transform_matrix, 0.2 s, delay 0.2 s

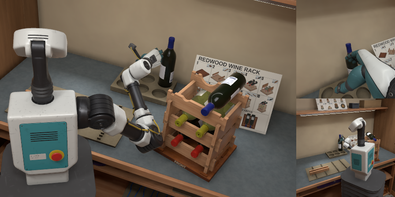R 580 -475 264, 84 7 -54, 29 -90 33, 90, tips 15 -6 124, 21 99 126, 4 99 125, -12 99 122, -28 100 105. Base. Camera -1007 -58 1262, 76 -22 -61, -20 -98 10
matrix: 0.466 0.287 0.837 0.580 0.435 -0.898 0.066 -0.475 0.770 0.334 -0.543 0.264; gripper: 0.090; thumb: 0.015 -0.006 0.124; index: 0.021 0.099 0.126; middle: 0.004 0.099 0.125; ring: -0.012 0.099 0.122; little: -0.028 0.100 0.105
base: 0.000 0.000 0.000

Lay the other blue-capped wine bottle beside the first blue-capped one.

matrix: 0.432 0.025 0.902 0.586 0.169 -0.984 -0.054 -0.541 0.886 0.176 -0.429 0.211; middle: 0.004 0.098 0.125; ring: -0.012 0.100 0.122
